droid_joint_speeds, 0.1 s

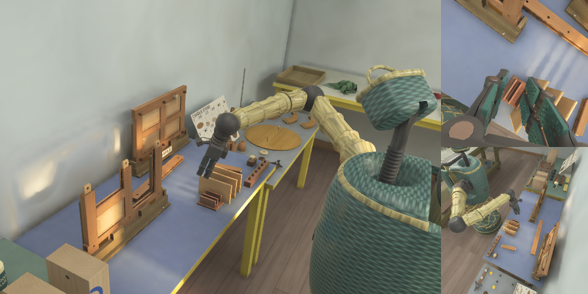R joints 108 50 80 122 84 80 54, 685 -153 188, 32 1 -95, 30 -95 9, 31. Torso joints 528. Base. Camera 88 1049 995, 36 -81 -46, -89 -45 8

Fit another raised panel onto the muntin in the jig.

[-0.03, 0.26, -0.03, -0.19, 0.51, 0.11, 0.04, 0.73, 0.004, 0.000, 0.000, 0.00]
